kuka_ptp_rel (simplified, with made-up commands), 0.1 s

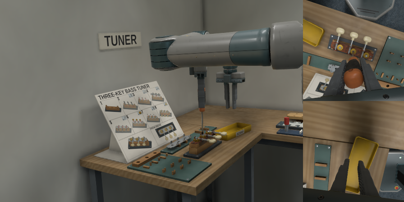R joints 78 73 -84 122 -96 87 -33, 472 -411 128, -1 0 -100, -99 15 1, 22. L joints 89 3 -85 97 89 -95 -69, 515 -112 199, 1 0 -100, -30 95 0, 33. Torso joints 784. Base. Camera 67 1153 475, 47 -86 -19, -88 -46 -6

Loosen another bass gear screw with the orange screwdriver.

L: PTP_REL {A1 -0.18, A2 -0.02, A3 0.22, A4 -0.02, A5 -0.12, A6 -0.22, A7 11.98}
L: GRIP(22.9)
